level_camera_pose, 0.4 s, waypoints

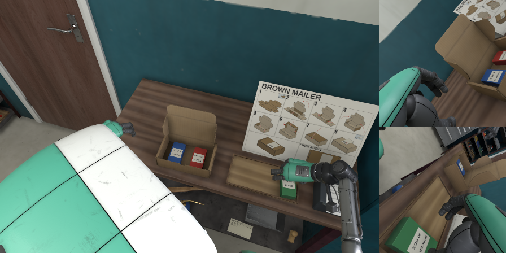R 342 877 441, 3 93 37, -98 -4 18, 60, tips 15 9 124, 24 84 125, 6 85 125, -10 40 66, -21 39 59. L -236 784 550, 22 88 41, -69 44 -58, 43, tips 15 -17 124, 23 -75 125, 6 -76 125, -10 -40 66, -21 -39 60. Base. Camera 1737, -1 79 61, 100 1 0
R585719360503593537402496518060t500500500i500500500m500500500r500500500l500500500 L441696387522588541431544442043t500500500i500500500m500500500r500500500l500500500 B500500500

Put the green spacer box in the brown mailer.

R591724360504593537402497517060l501500500 Li500501500m500501500l500500499
